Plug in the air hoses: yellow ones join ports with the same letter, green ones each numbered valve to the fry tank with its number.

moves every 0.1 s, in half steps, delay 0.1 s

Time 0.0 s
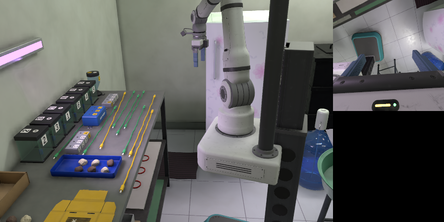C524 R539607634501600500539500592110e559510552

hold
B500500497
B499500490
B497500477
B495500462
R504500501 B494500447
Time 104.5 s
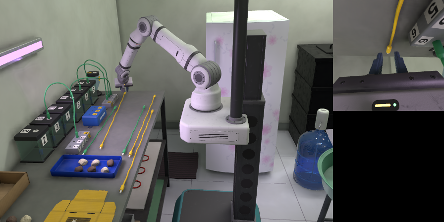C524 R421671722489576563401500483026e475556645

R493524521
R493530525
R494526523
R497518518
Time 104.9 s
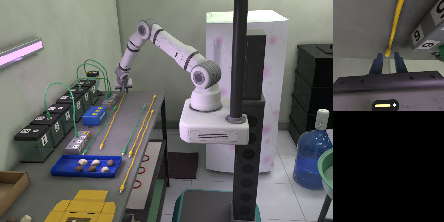C524 R420676726489577563402500482026e474560648

R498514513
R500508506
hold
R501500502500498500474
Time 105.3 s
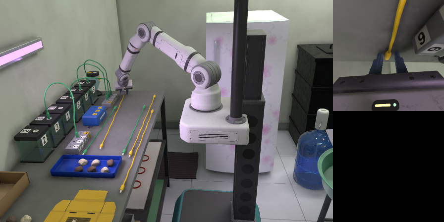C524 R420678728489577563402500482026e474564650

R500500500
hold
hold
hold
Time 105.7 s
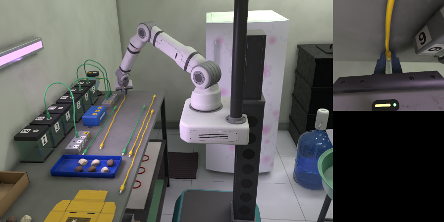C524 R420678728488577563402500481011e474564650

hold
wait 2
R507476494496506501500
R513456488492512500500
R523454477487522499500
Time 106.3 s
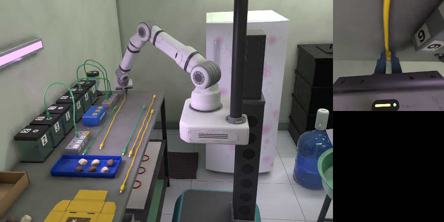C524 R421674727490578562401500485011e475560649

R530472467480528497500
R528484461475532499500
R522484460473532501500
R515484458471532502500
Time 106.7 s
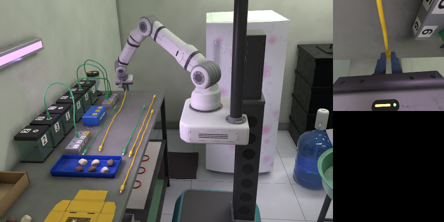C524 R426669720503586550400500506011e477555646

R507482459472530504500
R501482458471530506500
R498482457471530506500
R494482458471528508500
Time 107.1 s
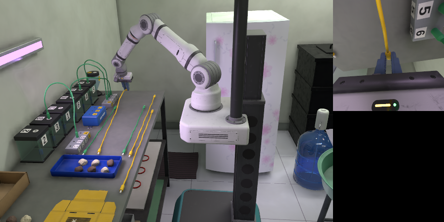C524 R427666712508595531404500527011e478553645

R494486456472528510500
R492488457470528513500
R489492455471528515500
R487494456473526514500
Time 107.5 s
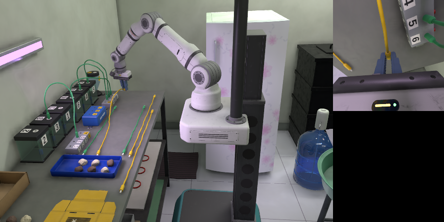C524 R425663703505599511411500545011e480552646

R489494455473528516500
R489496455474528518500
R487496456476528517500
R485496454476526519500
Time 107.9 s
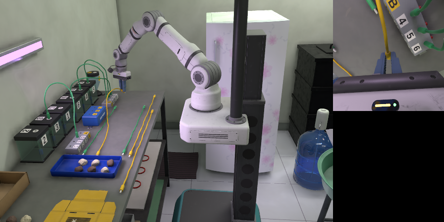C524 R423662694494600493421500562011e482550646

R484498452477528521500
R486498452479528523500
R484498452479528523500
R483496455481528522500
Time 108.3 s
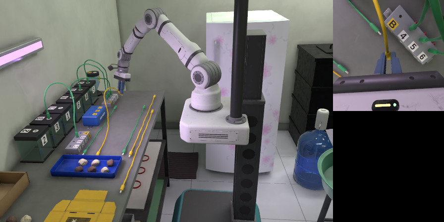C524 R420662684477596481435499576011e485546646

R482498457482528524500
R480494460484528525500
R477494463484528525500
R471492471486530525500
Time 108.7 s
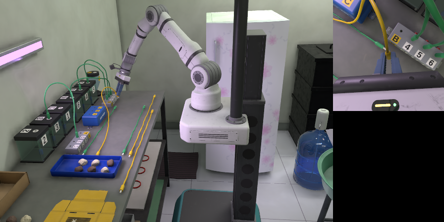C524 R416661676458588477451500587011e487543644

R467492478487530527500
R462490490489530526500
R458490499491532526500
R451492510493532525500
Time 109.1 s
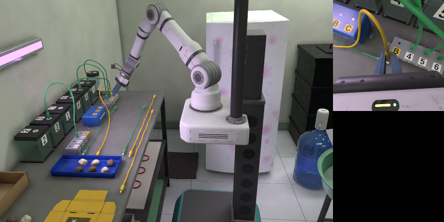C524 R409660673439577481471500596011e487542643

R448494515495532526500
R452500520498528523500
R458508520499524519500
R473518516499516511500
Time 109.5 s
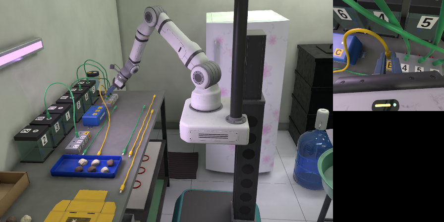C524 R399660676426566493490500600011e483546644

R486520510500510506500
R495514505
hold
hold
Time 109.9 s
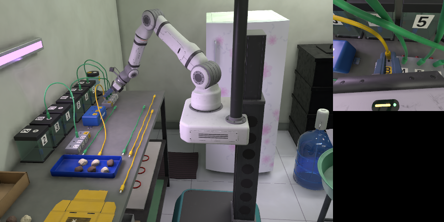C524 R397663678424564496495500600011e481548645

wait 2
R501506498498500501500
R501510496496500499500
R501514498
R502512499
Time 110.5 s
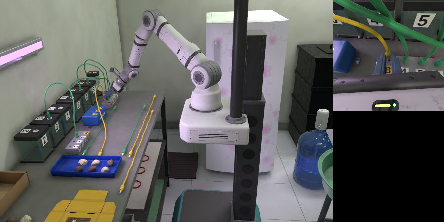C524 R397664677424565495494501600011e481549645

R502514499
R500514500
R499520498499500498500
R499526498499500496500
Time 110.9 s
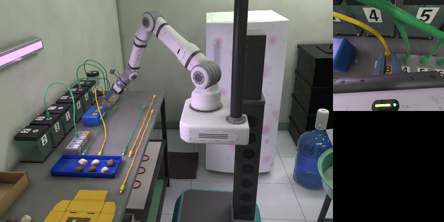C524 R397667677424565495494501600011e480551646

R499534498500500494500
R499538498
R499540498498500492500
R499534498
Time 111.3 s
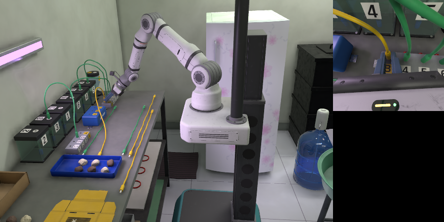C524 R397670677424565495494501600012e479554647

R499536498
R499534498
R499522498498500494500
R499510498499500496500
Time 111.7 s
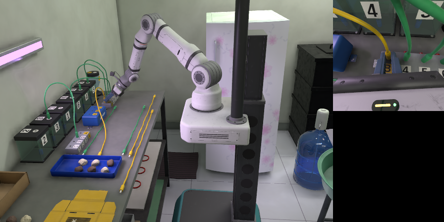C524 R397670677424564495494501600011e479554647

R501502498499500498500
R502496499498500501500
R502494499
hold
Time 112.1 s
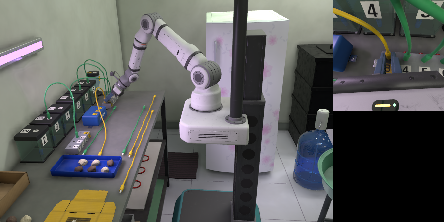C524 R397670677424564494494502600011e479553647

hold
R501494498501500502510
hold
R502496499
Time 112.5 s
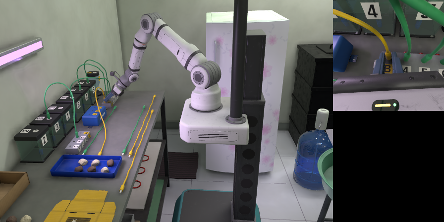C524 R397669677423564495494502600021e480553647

hold
R509494502
R523478500502500499500
R533466499504500493500
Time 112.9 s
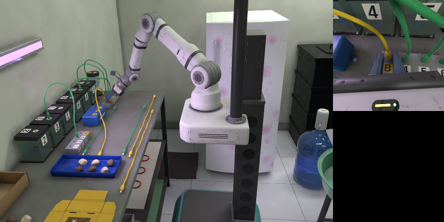C524 R399667677423564495494501600021e481551647

R533466499503502480500
R525476493501504468500
R517490487499506461500
R512500478499508459500
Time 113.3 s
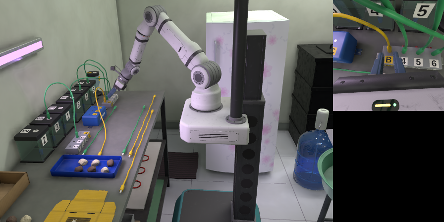C524 R405662676436577497496501600021e484542641

R514506469499512461500
R520508459500516463500
R525510449498520465500
R527510442496522466500
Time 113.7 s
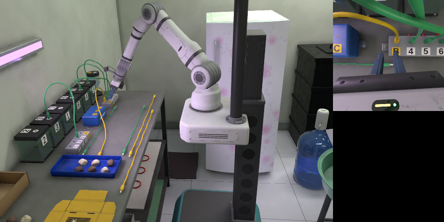C524 R408663669458591503507500600021e482539633

R531512433495526468500
R531510427493528469500
R531512420491530469500
R527510420492530471500
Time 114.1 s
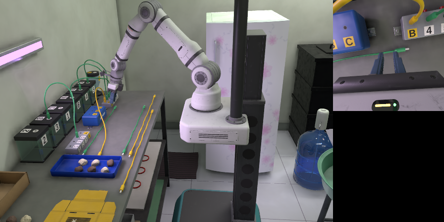C524 R414665655479598505525501597021e479536624

R524510416492532473500
R521508413490532474500
R518508410487534475500
R514508409485534477500
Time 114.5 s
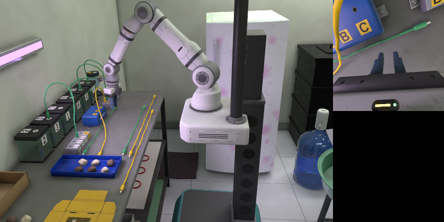C524 R419667637498600501545500589021e475536616

R511506407486534479500
R511506406484532480500
R508506404482532480500
R506506405482534482500
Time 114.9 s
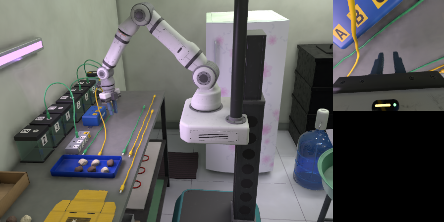C524 R421669619511599490565500576021e471538609

R504506403481534483500
R503506401481534485500
R501506402479532485500
R501504402480532487500
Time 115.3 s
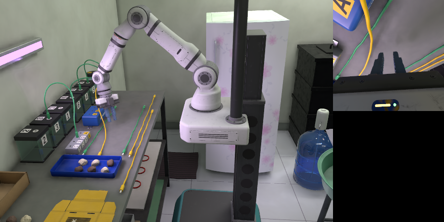C524 R422670599518595475581500559021e468540604

R499502402478534488500
R497502403476534490500
R495500402474534491500
R494498404475534493500
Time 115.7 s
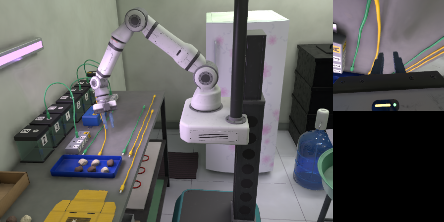C524 R422670579518588457592500538021e465542599

R492496405475534493500
R490492407476534494500
R488490408476534496500
R487490410477534498500
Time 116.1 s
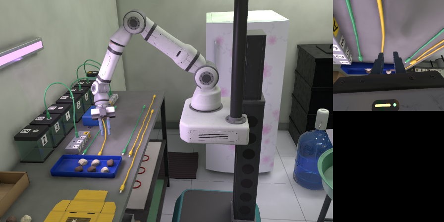C524 R421669563511580442598499518021e464543595

R486494413477532500500
R486502423482526501500
R490514443486518502500
R493520462492510500500
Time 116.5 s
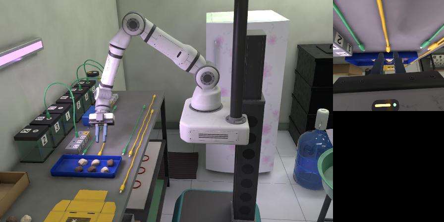C524 R418669545498571430600500497021e462545588

hold
hold
hold
R500500500
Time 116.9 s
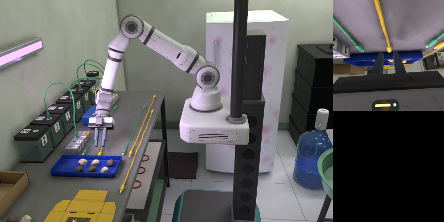C524 R418671543497570429600500496021e461547587

hold
R502510491
R503522480
R503528474
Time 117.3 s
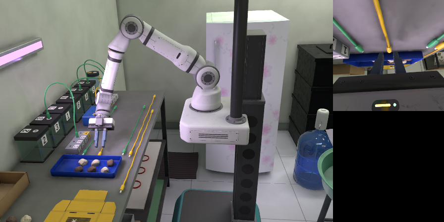C524 R418673541497570429600500496021e460548585

R501524475
R501518481
R500514485
R500510492
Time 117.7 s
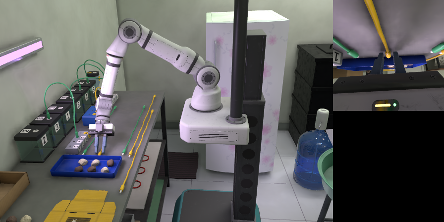C524 R418677537497570429600500496021e458551583

R501504496
R501502498500500500479
hold
hold
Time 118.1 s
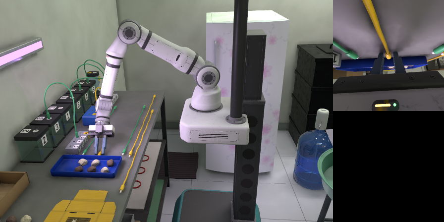C524 R418678536497570429600500496013e458552582

R498502499
hold
hold
R498478507506498500500
R497456518513496501500
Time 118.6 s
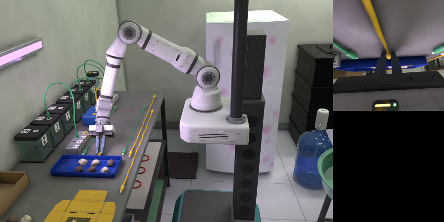C524 R418678536497570429600500496011e459551582

R496446537523492500500
R496458553531486499500
R489468565537484500500
R487474570540484501500
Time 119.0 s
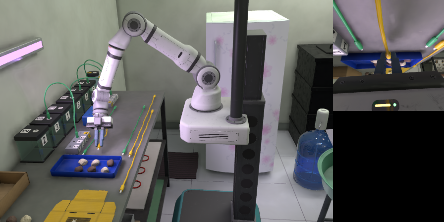C524 R417669544501581441600500503011e466541584

R486474575540486501500
R487474579540486503500
R484474582538486504500
R484474582539486506500
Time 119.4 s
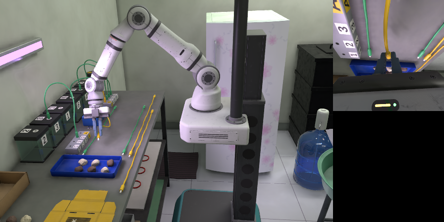C524 R414663559504594465599500513011e471536585

R484474582539486506500
R483476580541486507500
R481478580540486507500
R479478581540486509500
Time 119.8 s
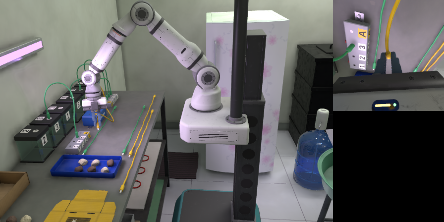C524 R410658576502600492597500522011e474533585

R478478583540486509500
R477480581541486511500
R475482582539486512500
R475484582539486512500
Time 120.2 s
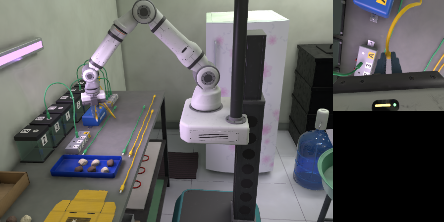C524 R405655590495599515595500531011e475532586

R474486582537486512500
R472488583537484514500
R470488585538484516500
R468490586536484517500
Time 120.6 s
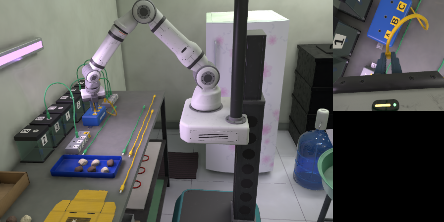C524 R399651608481590540591500542011e475532588

R467494582533484515500
R466500578532484516500
R470510563525486514500
R479520543517488510500
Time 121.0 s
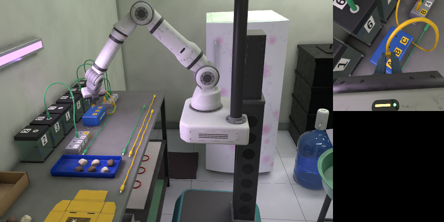C524 R392650624467576555586500551011e471535591

R488526524510494506500
R494524510
R499514502
hold
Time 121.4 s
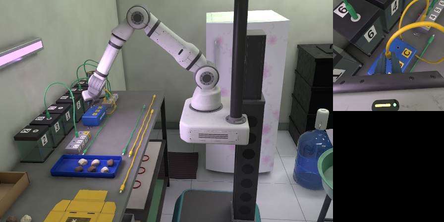C524 R389655629462572558584500554011e468539593

hold
hold
hold
R501504502502498501500
R501510502
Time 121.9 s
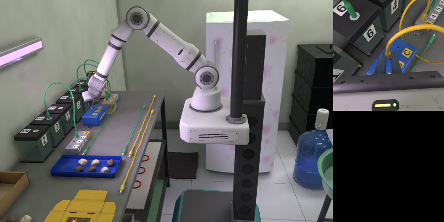C524 R389656629461571559584500555011e468539593

R502514501502500501500
R502512501
R502512499
R500514500
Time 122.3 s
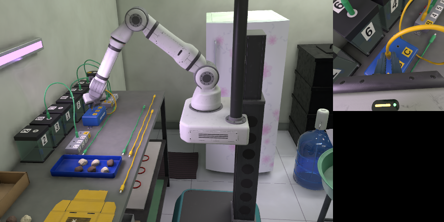C524 R390658629461571559584500555011e466541593

R498520501498500499500
R498526501497500497500
R499534502495500495500
R499538502
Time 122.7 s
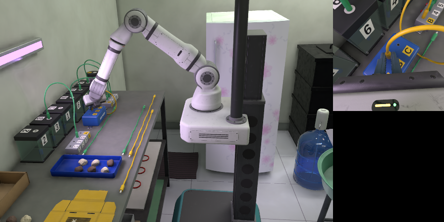C524 R390660629462571559584500554011e465542593

R499540502
R499542502495498495500
hold
R499532502
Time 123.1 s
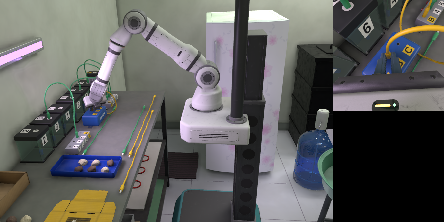C524 R390662629461571559584500555011e464543593

R501522502495500495500
R501510502498500499500
R500504500499500498500
R500498500500500500500
